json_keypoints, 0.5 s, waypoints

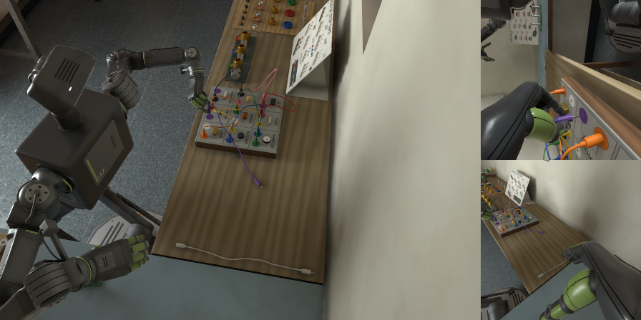R 321 -278 378, -31 38 -87, 77 64 1, 96, tips 15 -12 123, 21 106 124, 4 106 125, -13 107 122, -28 104 102. L 233 470 86, 70 -12 -70, 17 99 0, 0, tips 16 -38 124, 16 -61 126, 7 -45 63, -10 -43 56, -22 -41 51. Base. Camera 698 -531 1247, -18 56 -81, 94 33 2
{"right": {"points": [358.4, -324.5, 482.5, 276.4, -315.5, 377.9, 365.7, -241.4, 378.6], "thumb": [14.9, -12.1, 123.1], "index": [21.1, 105.7, 124.2], "middle": [4.0, 106.3, 125.3], "ring": [-12.5, 106.7, 121.6], "little": [-28.1, 104.4, 102.2]}, "left": {"points": [148.8, 484.2, 170.5, 235.0, 479.8, 86.5, 231.5, 459.9, 86.4], "thumb": [15.8, -37.6, 124.3], "index": [15.8, -60.9, 126.1], "middle": [6.8, -44.7, 63.2], "ring": [-9.9, -43.1, 56.1], "little": [-21.7, -41.3, 51.3]}, "base": [0.0, 0.0, 0.000]}

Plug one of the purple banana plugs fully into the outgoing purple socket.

{"right": {"points": [358.5, -324.5, 482.6, 276.4, -315.5, 378.0, 365.6, -241.3, 378.6], "thumb": [14.9, -12.0, 123.1], "index": [21.1, 105.6, 124.3]}, "left": {"points": [148.3, 486.9, 165.2, 236.1, 479.8, 83.0, 232.6, 460.1, 83.5], "thumb": [16.9, -45.4, 122.3], "index": [17.0, -52.0, 123.6], "middle": [6.8, -44.7, 63.4], "ring": [-10.0, -43.2, 55.9], "little": [-21.3, -41.3, 51.6]}, "base": [-0.1, 0.2, 0.000]}
